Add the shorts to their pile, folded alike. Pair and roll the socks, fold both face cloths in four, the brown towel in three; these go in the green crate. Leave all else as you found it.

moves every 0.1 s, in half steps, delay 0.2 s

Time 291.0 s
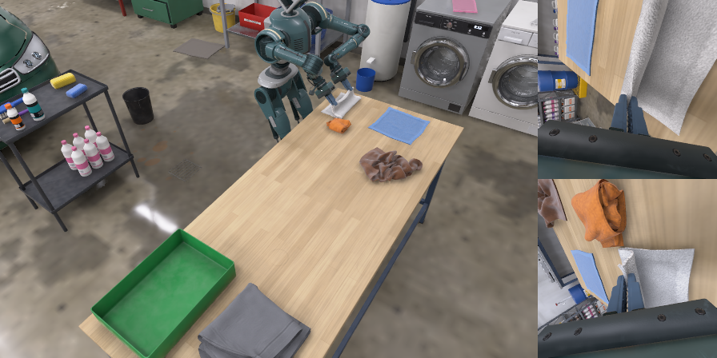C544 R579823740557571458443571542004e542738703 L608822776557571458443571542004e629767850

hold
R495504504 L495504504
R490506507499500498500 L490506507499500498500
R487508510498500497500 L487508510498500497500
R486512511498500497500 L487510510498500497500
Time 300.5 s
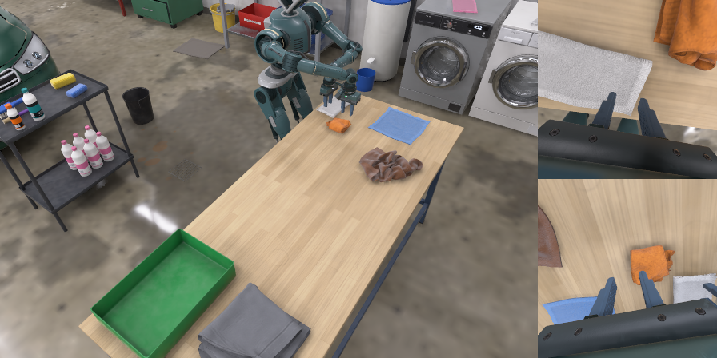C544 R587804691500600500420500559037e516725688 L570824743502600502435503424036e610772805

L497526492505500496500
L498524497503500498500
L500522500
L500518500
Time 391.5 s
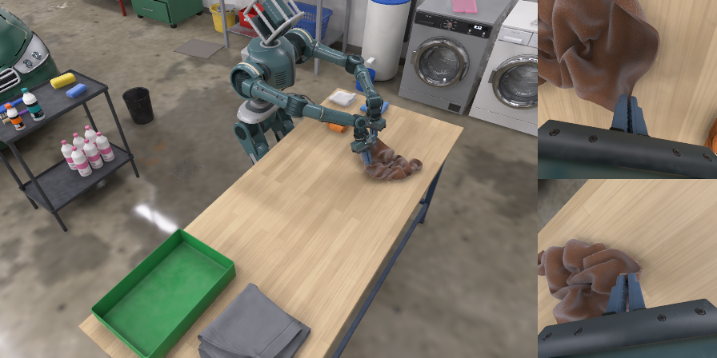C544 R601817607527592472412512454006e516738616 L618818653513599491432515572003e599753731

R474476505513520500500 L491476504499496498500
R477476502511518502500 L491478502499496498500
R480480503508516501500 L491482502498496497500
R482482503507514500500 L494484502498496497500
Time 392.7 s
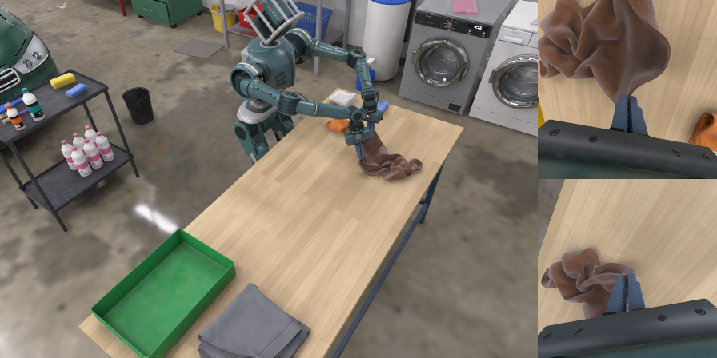C544 R592807608520596479403516481006e509731610 L614809654517598488428521567003e601748735

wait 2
R497498500499502498500 L499496498
R493492498499506496500 L499490498497498500500
R489484496502510493500 L496484498495498496500
R486480495504512492500 L496480498496498495500
R486480495502514493500 L495476496496498495500
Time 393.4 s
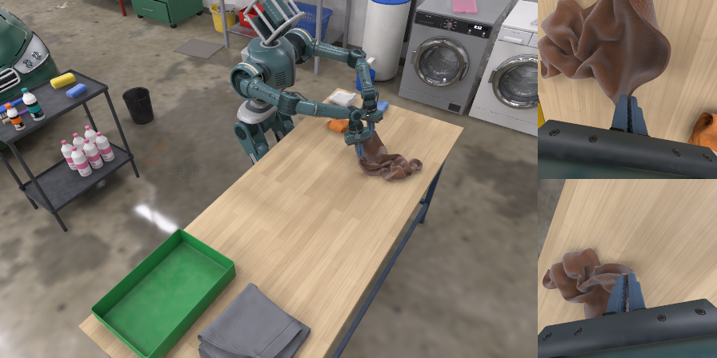C544 R591806608521595479403518483006e508730609 L614808653517598488428521566003e602748735

R485478494502514493500 L495474496494498495500
R485476494503516490500 L495472496494498495500
R484472495503518488500 L495470496494498495500
R482472493504518489500 L494468495495496494500
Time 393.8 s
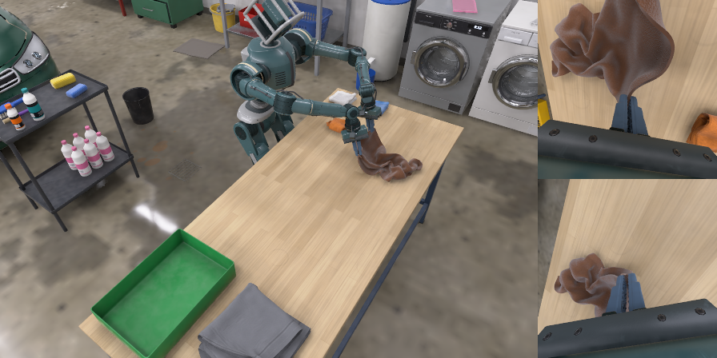C544 R588802607524595478403523493006e504727606 L613803653521597485428526564003e602746736

R482468493504518489500 L494466495495496494500
R482466493503520488500 L494464495492498493500
R482464493503520488495e471474492 L495462496492498493500
R485464494503520488500 L495460496492496493500
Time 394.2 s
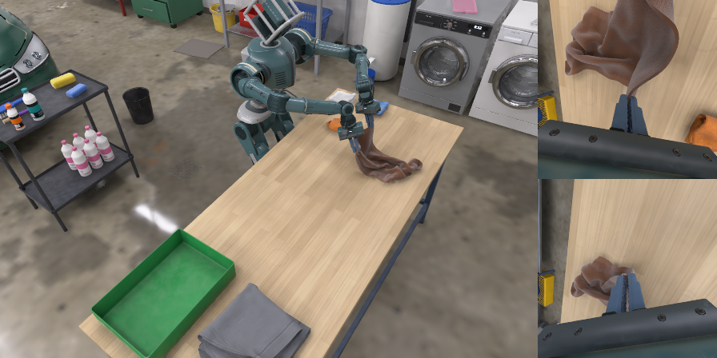C544 R584795605530593477406533508006e495723602 L611795651526594481428533561003e603743737

R485462494503522488500 L496458495492496493500e502474503
R485460494503520488500 L495456496492498493500
R488458494500514487500 L495456496494498492500
R488456494499510488500 L495454496493498490500
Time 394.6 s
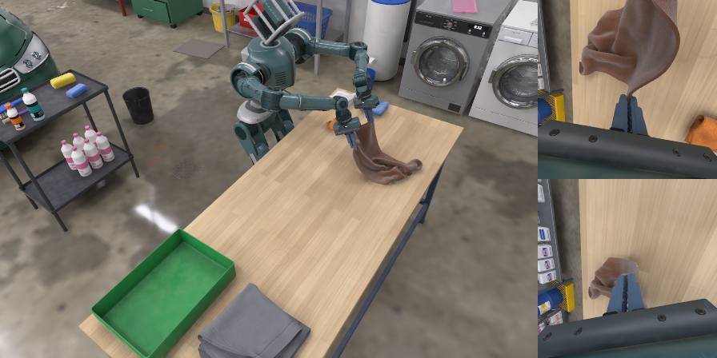C544 R581788604534590474411540522004e491719601 L610787651531592476428539558003e603739738

R488456494499508488500 L495452494493498490500
R489454496499508488500 L496452495493498490500
R491452494499508488500 L496452495493500490500
R490454493499508488500 L496452495491500492500
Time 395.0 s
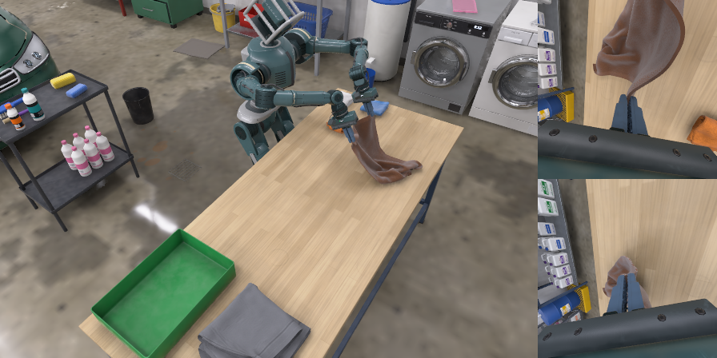C544 R578778603540587471417548529004e484715600 L609777650537588472430547555003e603735739

R491454494498508487500 L498452494491500492500
R491454494498508487500 L498454494493498490500
R492452496499508488500 L498454494493498490500
R492456496500508490500 L498454494493500490500
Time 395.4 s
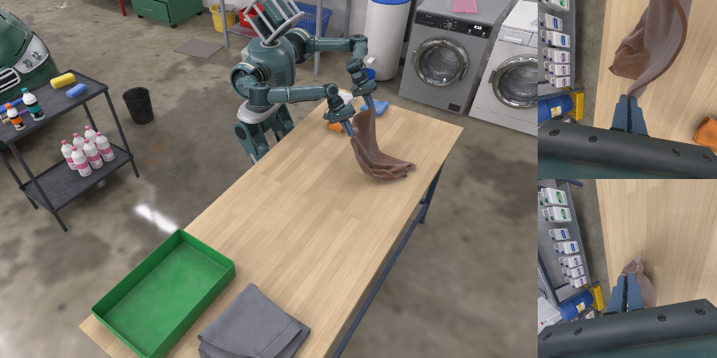C544 R576768601546583467424556534004e479712599 L609767649543584467434554551003e603730739

R493456498499508488500 L499454496494500492500e496474501
R493456498499508488500e482482503 L499456496494498492500e493474500
R495458496498506491500 L499460496492498493500e497480502
R496460498498506491500 L499460496492500493500
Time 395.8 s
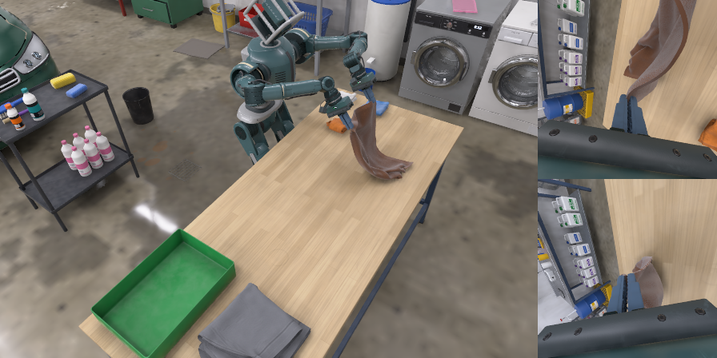C544 R575758601551578464431562537004e474710599 L608757648549579463437561548003e602726739

R497464500498506491500 L500464497495500494500
R497466500498506491500 L500464497495500494500
R498466497500506493500 L500468497495500494500
R499468498500504493500 L500470497496500495500
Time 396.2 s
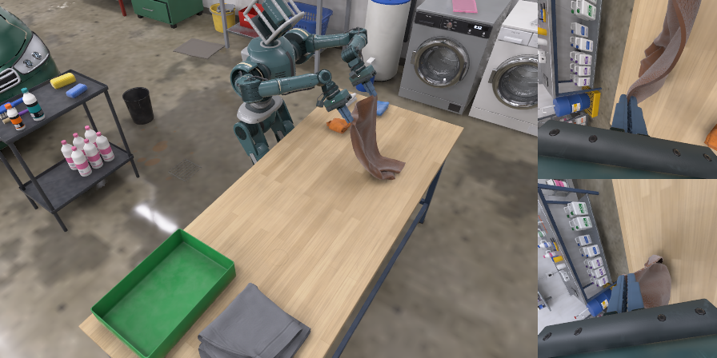C544 R574749600555574460438567540004e471707600 L608747647553574460440567544003e601721739

R500472500500504493500 L500474497496498495500
R500478500 L500478497
R499490498499502498500 L499490498498500497500
L500498500
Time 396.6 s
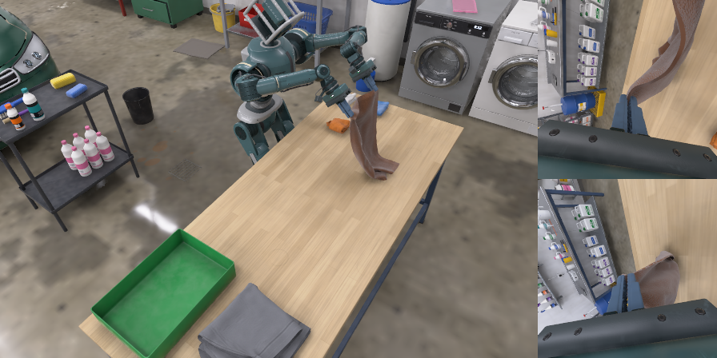C544 R573743600557571458442570542004e470706600 L608742646556572458442570542003e601719739

hold
R500500500
hold
hold
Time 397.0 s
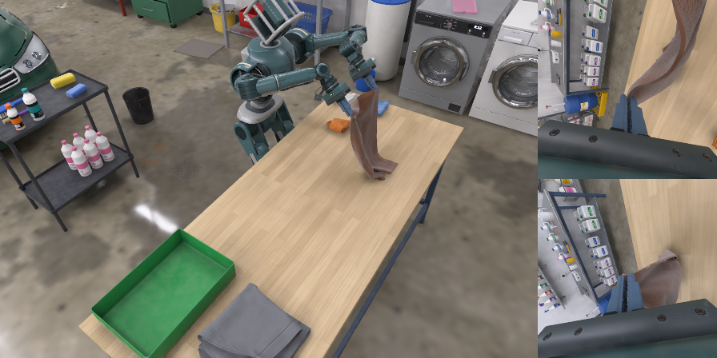C544 R573741600557570457443571542004e470705600 L608740646557570458443571542003e601719739

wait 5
R500490500500500497500 L500490500
R499480498 L501480502499500498500
R496472498498500497500 L501472502498500497500
R496470498496500495500 L501470502498500497500
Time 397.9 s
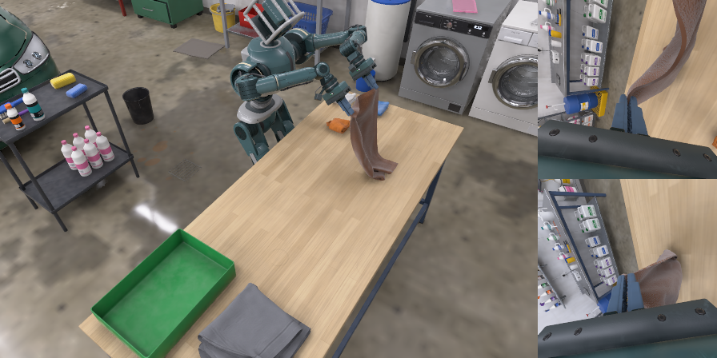C544 R573739600557570458444571542004e469705601 L608738646557570457444571542003e600718739

R498466497496500495500 L501466502496500495500
R496462495496500495500 L503464500496500495500
R498460497496500495500 L504460502496500495500
R498458497496500495500e490484507 L502458503496500495500
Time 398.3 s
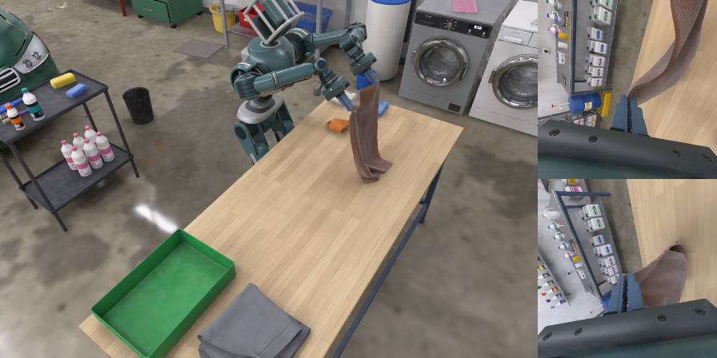C544 R573733599559568456446574540004e468704601 L609732646559568456445574540003e600716739

R498456497495500494500 L501456502495500494500
R496454495495500494500 L501454502495500494500
R495456494496500495500 L502456503496500495500
R496458495498500494500 L502458503496500495500e491476504
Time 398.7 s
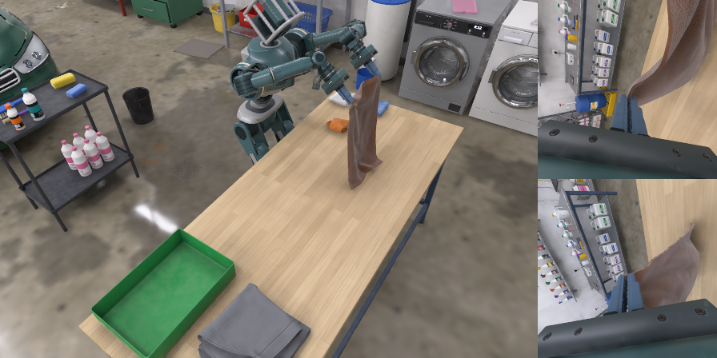C544 R572724598562564454448577538004e466701602 L609723647561564454448577538003e599712739

R498460497498500494500 L504460502496500495500
R498460497496500495500 L503462500496500495500
R498464497496500495500 L501464502496500495500
R498468497496500495500 L501468502496500495500
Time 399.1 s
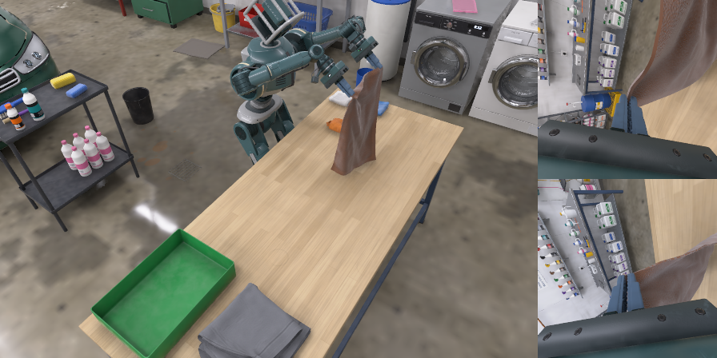C544 R571715597564561453451579536004e465699603 L610714647563561453451579536003e597708740

R498472497496500495500 L501472502
R498478497 L501478502498500497500
R499488498 L501488502
R500496500
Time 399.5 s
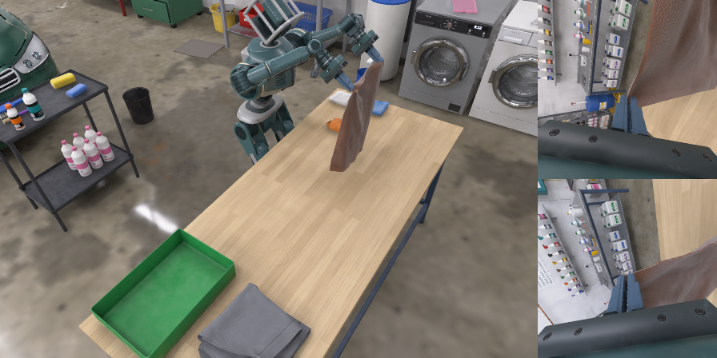C544 R571709596566558452454582534004e464698604 L610708648565559451453581535003e596705740

hold
hold
hold
hold
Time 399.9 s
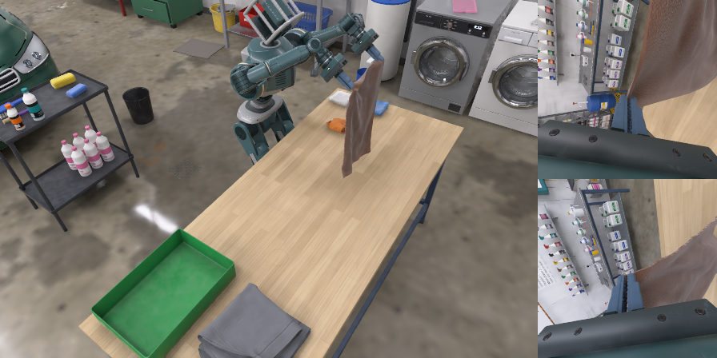C544 R571708596566558452454582534004e464698604 L610707648565558451454582534003e596705740

hold
hold
R500516500 L500508500
R500532500501500502500e495504496 L500520500501498502500
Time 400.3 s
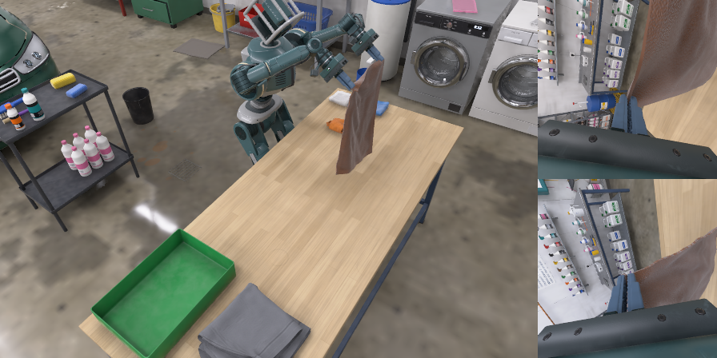C544 R571708596566558452454582534004e464698604 L610707648565558451453582534003e596705740

R500540500 L500526500
R498540501501500502500 L498526501502500503500
R498540501501500502500 L497526502
R497536500502502503500 L497526502501500502500
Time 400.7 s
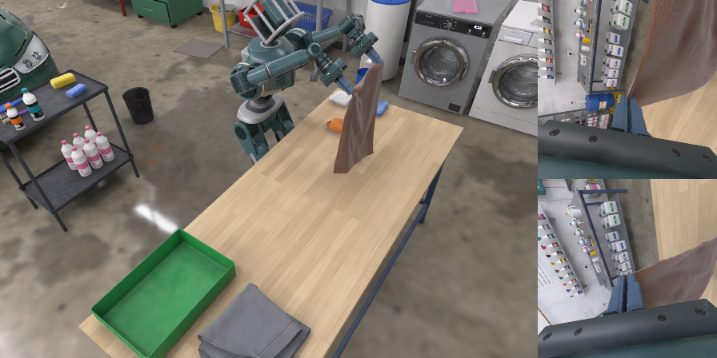C544 R571714596565559452453581535004e464699603 L610711648565559452452581535003e596706740

R496536501 L497524502504500502500
R494532502502500503500 L495522504
R494526505502500503500 L492520503502500503500
R492520506504500505500 L492518506504500505500
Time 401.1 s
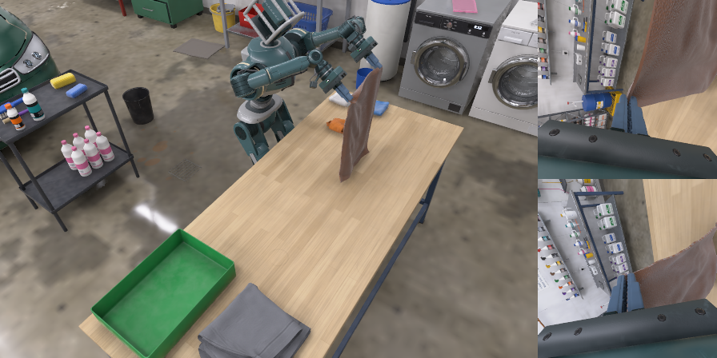C544 R570722597564560452452580536004e463701602 L609716648564561453451579536003e598708741

R489516508504500505500 L487514510504500505500
R484514512504500505500 L484512512504500505500
R479512516505500506500 L479512516505500506500
R478510517505500506500 L478514517505500506500
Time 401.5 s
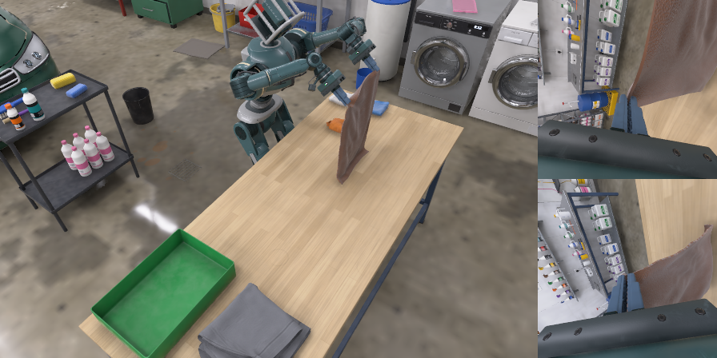C544 R568727598562564454449577538004e463703601 L607720650562564455449577538003e598710741

R476514518505500506500 L476514518505500506500
R476516518505500506500 L476516518505498506500e500496507
R476518518506500508500 L478518517506500508500
R478522517507500510500e491496502 L478522517507500510500
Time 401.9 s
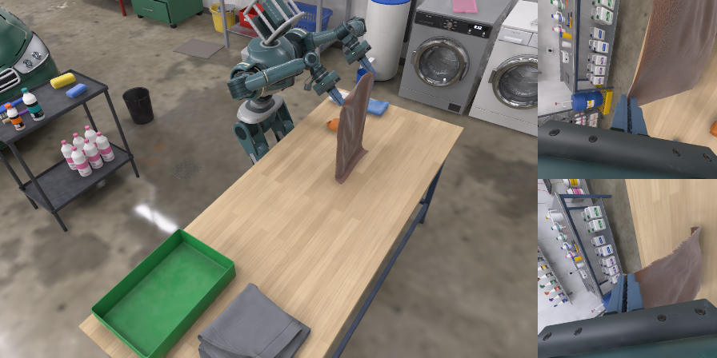C544 R563730602559568456445573540004e460703601 L602723653559568457445573541003e599710742

R479526518507500510500 L476526518507500510500
R478530517507500510500 L476530518507500510500
R476534518507500510500 L476532518507500510500
R476534518507500510500 L476532518507500510500
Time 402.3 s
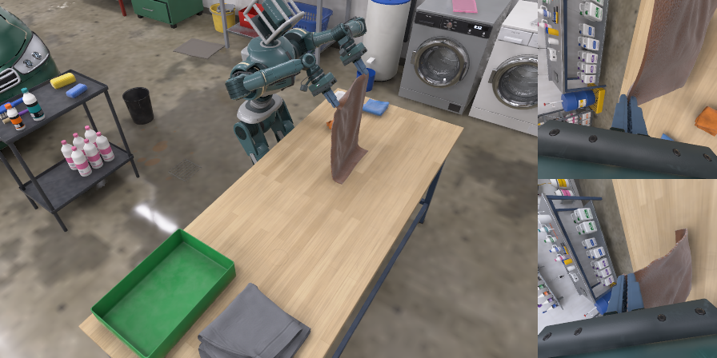C544 R558734606554574460441568544004e458703601 L597728657554574460440567544003e599710743

R474536519508500511500 L474534519507500510500
R474536519508500511500 L474536519507500510500
R476536518507500510500 L476536518507500510500
R476536518507500510500 L476536518508500511500
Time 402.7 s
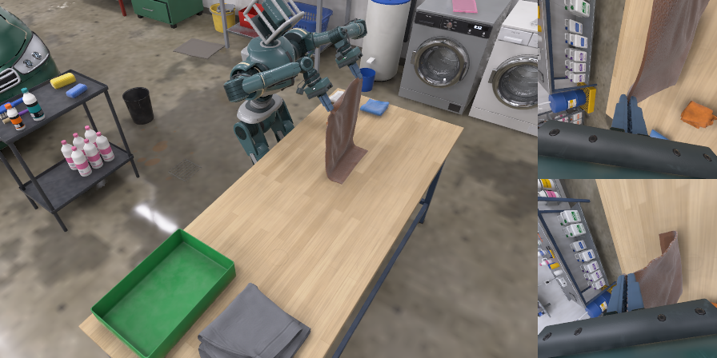C544 R552742610549579464436561547004e457705600 L592735661549579464436561547003e600713743

R476536518507500510500 L476534518508500511500
R476534518507500510500 L476532518507500510500
R476532518507500510500 L476532518506500508500
R476532518507500510500e493502500 L474534519507500510500e500496507
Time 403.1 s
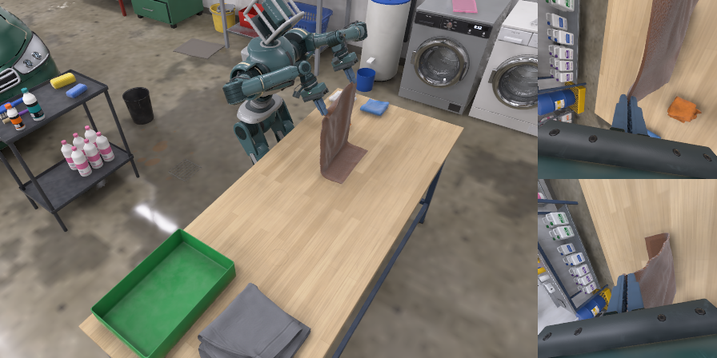C544 R547750614543584468432554550004e455707599 L586743665543585469432553550003e601716744

R478532517507500510500 L476532518507500510500e497482512
R478530517506500508500 L478528517506500508500
R478530517506500508500 L478528517506500508500
R478530517506500508500 L478530517507500510500
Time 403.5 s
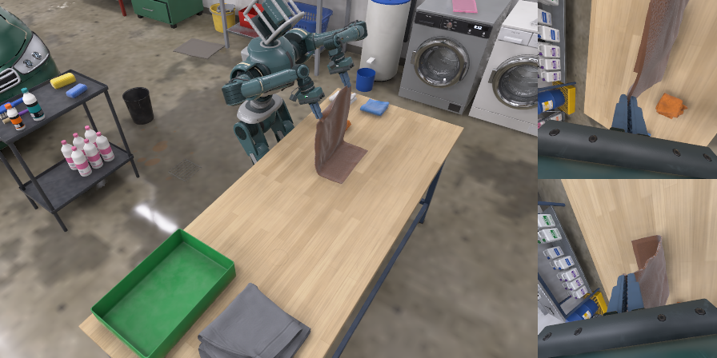C544 R542756617537589472429547553004e454708599 L581750669538588473429547552003e602716745

R479528516506500508500 L479528516506500508500
R481528514506500508500 L479528516506500508500
R481526514506500508500 L481526514506500508500
R481526514506500508500 L481524512505500506500
